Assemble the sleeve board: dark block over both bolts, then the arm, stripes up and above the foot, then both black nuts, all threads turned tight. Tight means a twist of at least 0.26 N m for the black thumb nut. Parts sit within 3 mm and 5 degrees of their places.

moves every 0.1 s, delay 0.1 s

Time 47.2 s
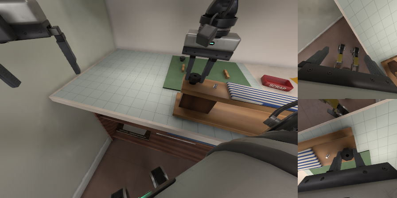C547 R539546318500600500419500558034e604486288 L443532301500600500590500543110e401484242

R500500500500527500500
R500500500499520500500
R500500500500519500500
R500500500500519500500
R500500500499521500500
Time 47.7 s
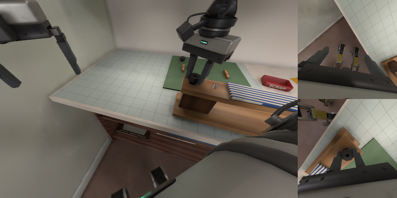C547 R539546318500600500447500585034e603483286 L443532301500600500590500543110e401484242

R500500500500534500500
R500500500500544500500
R500500500500532500500e494490493
hold
hold
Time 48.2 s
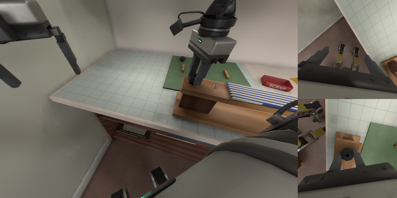C547 R539546318500600500491500600034e600478282 L443532301500600500590500543110e401484242

hold
R500500500500500500513
hold
R500500500500496500500
R500500500500476500500
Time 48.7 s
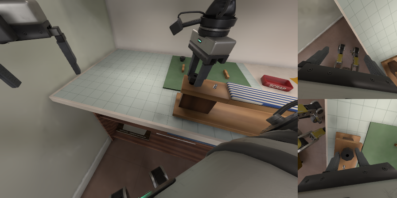C547 R539546318500600500489500599047e600478282 L443532301500600500590500543110e401484242

R500500500500455500500
R501500500499445500500
R501500500500443500500
R500500500500443500500
R500501500500443500500
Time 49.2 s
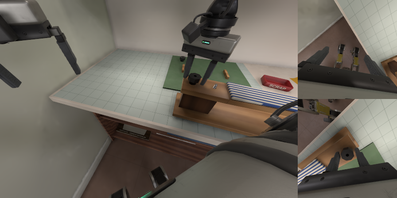C547 R539546318500600500408500540047e605487288 L443532301500600500590500543110e401484242

R500501500500442500500
R500500500500442500500e504516511
R500500500500443500500
R500500500500443500500
R500500500500442500500
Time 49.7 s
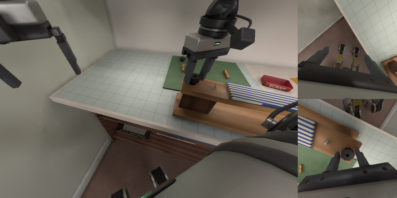C547 R539547318500600500420500440047e607495293 L443532301500600500590500543110e401484242

R500500500500442500500
R500500500500443500500e501510506
R500500500500443500500
R500500500500443500500
R500500500500442500500
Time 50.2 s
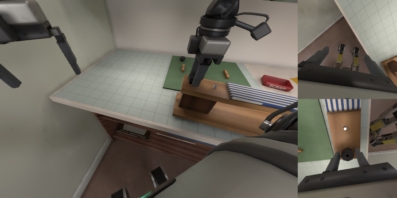C547 R539546318500600500503500400047e607499296 L443532301500600500590500543110e401484242

R500500500500442500500
R500500500500443500500e500508505
R500500500500443500500
R500500500499442500500
R500500500500442500500
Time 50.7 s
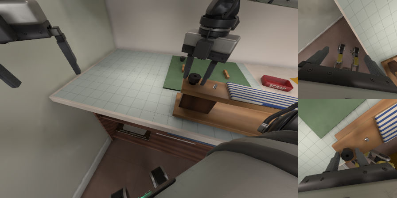C547 R539546318500600500589500453047e607503298 L443532301500600500590500543110e401484242

R500500500500443500500
R500500500500443500500
R499500500500442500500e500506504
R499500500500442500500
R500501500500446500500
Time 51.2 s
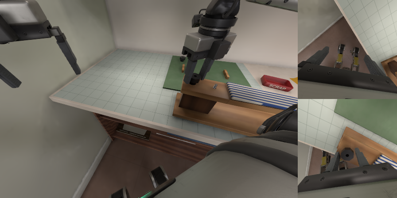C547 R539546318500600500584500554047e607505300 L443532301500600500590500543110e401484242

R500500500500466500500
hold
hold
R500500500500500500500
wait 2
R500500500500500500476
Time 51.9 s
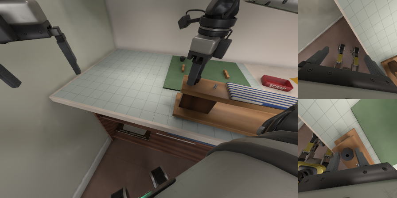C547 R539546318500600500564500577044e607505300 L443532301500600500590500543110e401484242

hold
hold
hold
R500500500500504500500
R500500500500524500500
R500500500500545500500
